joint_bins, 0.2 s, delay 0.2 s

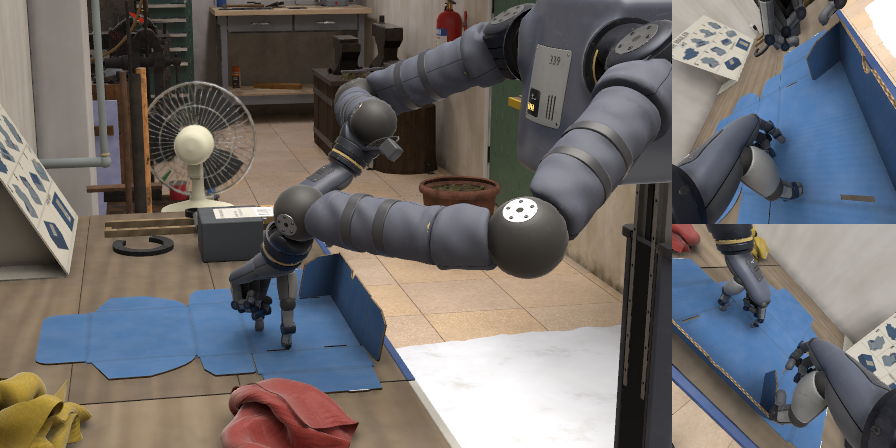R joints 60 42 -80 128 29 -83 73, 454 -94 907, 2 0 -100, 98 18 2, 20, tips 17 22 106, 17 71 107, 6 43 68, -10 40 60, -22 40 54. L joints 53 31 -66 85 74 -56 -27, 550 56 837, 1 -1 -100, -34 94 -1, 44, tips 14 -4 124, 16 -83 125, 6 -43 73, -9 -41 64, -21 -40 58. Torso joints 708. Base. Camera 818 1547 1372, -23 -94 -24, -97 24 0

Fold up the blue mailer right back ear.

132 139 127 117 148 163 89 78 128 129 128 128 128 128 128 128 128 128 128 130 128 128 129 128 128 128 128 128 128 128 129 128 128 128 128 128 128 128 128 128 128 128 128 128 128 128 128 128 128 128
